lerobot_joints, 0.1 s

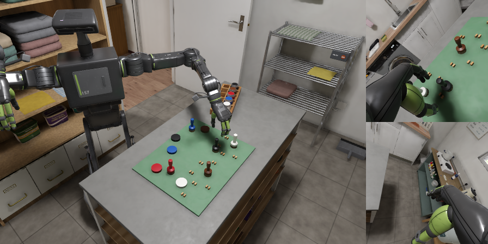R joints 125 64 -81 114 -88 97 -130, 412 -271 381, 0 0 -100, 100 0 0, 96, tips 15 -12 123, 21 106 124, 4 106 125, -13 107 122, -28 104 102. L joints 94 92 -96 99 74 -53 27, 445 533 120, 0 0 -100, -97 -25 0, 61, tips 15 -9 125, 24 -85 126, 6 -85 125, -10 -40 66, -21 -39 59. Torso joints 422. Base. Camera 1272 53 908, -74 26 -62, 34 94 0
{"right_j1.pos": 125.1, "right_j2.pos": 63.9, "right_j3.pos": -80.6, "right_j4.pos": 113.5, "right_j5.pos": -87.7, "right_j6.pos": 97.4, "right_j7.pos": -130.2, "right_grip.pos": 100, "right_thumb_x.pos": 14.9, "right_thumb_y.pos": -12.0, "right_thumb_z.pos": 123.1, "right_index_x.pos": 21.1, "right_index_y.pos": 105.6, "right_index_z.pos": 124.2, "right_middle_x.pos": 3.9, "right_middle_y.pos": 106.3, "right_middle_z.pos": 125.3, "right_ring_x.pos": -12.5, "right_ring_y.pos": 106.7, "right_ring_z.pos": 121.6, "right_little_x.pos": -28.1, "right_little_y.pos": 104.4, "right_little_z.pos": 102.2, "left_j1.pos": 93.8, "left_j2.pos": 92.4, "left_j3.pos": -96.4, "left_j4.pos": 99.4, "left_j5.pos": 73.6, "left_j6.pos": -53.4, "left_j7.pos": 27.1, "left_grip.pos": 64, "left_thumb_x.pos": 15.1, "left_thumb_y.pos": -8.7, "left_thumb_z.pos": 124.5, "left_index_x.pos": 23.7, "left_index_y.pos": -84.9, "left_index_z.pos": 125.6, "left_middle_x.pos": 6.5, "left_middle_y.pos": -84.8, "left_middle_z.pos": 125.2, "left_ring_x.pos": -9.7, "left_ring_y.pos": -40.2, "left_ring_z.pos": 65.8, "left_little_x.pos": -20.9, "left_little_y.pos": -39.2, "left_little_z.pos": 59.1, "t1.pos": 422.4, "forward.pos": 0.0, "left.pos": 0.0, "turn_left.pos": 0.0}

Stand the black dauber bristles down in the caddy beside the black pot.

{"right_j1.pos": 125.1, "right_j2.pos": 63.9, "right_j3.pos": -80.6, "right_j4.pos": 113.5, "right_j5.pos": -87.6, "right_j6.pos": 97.4, "right_j7.pos": -130.2, "right_grip.pos": 100, "right_thumb_x.pos": 14.9, "right_thumb_y.pos": -12.0, "right_thumb_z.pos": 123.1, "right_index_x.pos": 21.1, "right_index_y.pos": 105.6, "right_index_z.pos": 124.2, "right_middle_x.pos": 3.9, "right_middle_y.pos": 106.3, "right_middle_z.pos": 125.3, "right_ring_x.pos": -12.6, "right_ring_y.pos": 106.7, "right_ring_z.pos": 121.6, "right_little_x.pos": -28.2, "right_little_y.pos": 104.3, "right_little_z.pos": 102.2, "left_j1.pos": 92.8, "left_j2.pos": 88.2, "left_j3.pos": -96.3, "left_j4.pos": 98.2, "left_j5.pos": 71.5, "left_j6.pos": -53.2, "left_j7.pos": 31.1, "left_grip.pos": 64, "left_thumb_x.pos": 15.0, "left_thumb_y.pos": -8.9, "left_thumb_z.pos": 124.6, "left_index_x.pos": 23.6, "left_index_y.pos": -84.8, "left_index_z.pos": 125.6, "left_middle_x.pos": 6.5, "left_middle_y.pos": -84.7, "left_middle_z.pos": 125.2, "left_ring_x.pos": -9.8, "left_ring_y.pos": -40.0, "left_ring_z.pos": 65.5, "left_little_x.pos": -21.6, "left_little_y.pos": -39.3, "left_little_z.pos": 58.7, "t1.pos": 422.4, "forward.pos": 0.0, "left.pos": -0.1, "turn_left.pos": 0.0}
